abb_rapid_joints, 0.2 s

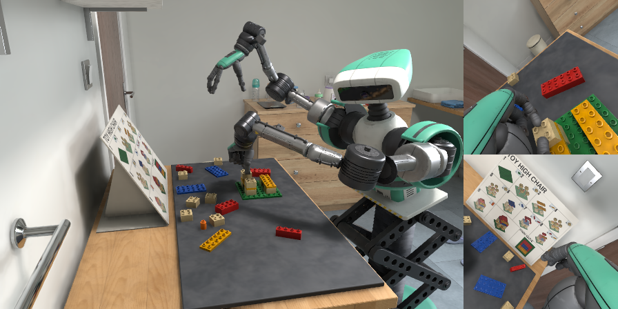R joints 142 54 -76 87 -92 102 -148, 541 -278 312, 0 -1 -100, 100 0 0, 96, tips 15 -12 123, 21 106 124, 4 106 125, -13 107 122, -28 104 102. L joints 111 14 -79 69 117 -76 -46, 550 -90 64, -1 -2 -100, 21 98 -2, 8, tips 17 -31 107, 18 -62 108, 6 -45 63, -11 -43 56, -22 -42 51. Torso joints 121. Base. Camera 979 949 513, -33 -89 -32, -94 35 -1
T_ROB_R: MoveAbsJ [142.3,54.0,-75.9,87.1,-91.9,102.4,-147.7], vmax, fine, tool0;
T_ROB_R: g_MoveTo 96.0;
T_ROB_R: Set_thumb [15.0,-12.0,123.1];
T_ROB_R: Set_index [21.1,105.6,124.2];
T_ROB_R: Set_middle [4.0,106.3,125.3];
T_ROB_R: Set_ring [-12.5,106.7,121.6];
T_ROB_R: Set_little [-28.1,104.4,102.2];
T_ROB_L: MoveAbsJ [111.3,13.7,-79.2,69.5,116.9,-75.5,-46.5], vmax, fine, tool0;
T_ROB_L: g_MoveTo 7.6;
T_ROB_L: Set_thumb [17.5,-30.9,106.6];
T_ROB_L: Set_index [17.8,-62.3,108.2];
T_ROB_L: Set_middle [6.4,-44.8,62.7];
T_ROB_L: Set_ring [-10.5,-43.0,55.5];
T_ROB_L: Set_little [-21.8,-41.6,51.0];
Set_torso [121.2];
Set_base [0.0,0.0,0.0];

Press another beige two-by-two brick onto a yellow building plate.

T_ROB_R: MoveAbsJ [142.3,54.0,-76.0,87.0,-92.0,102.4,-147.8], vmax, fine, tool0;
T_ROB_R: Set_thumb [14.9,-12.0,123.1];
T_ROB_L: MoveAbsJ [111.0,13.2,-80.2,69.3,115.8,-75.5,-46.4], vmax, fine, tool0;
T_ROB_L: g_MoveTo 0.0;
T_ROB_L: Set_thumb [17.7,-36.0,104.5];
T_ROB_L: Set_index [18.9,-56.5,105.7];
T_ROB_L: Set_middle [6.4,-44.6,63.0];
T_ROB_L: Set_ring [-10.3,-43.0,55.4];
T_ROB_L: Set_little [-21.0,-40.6,51.8];
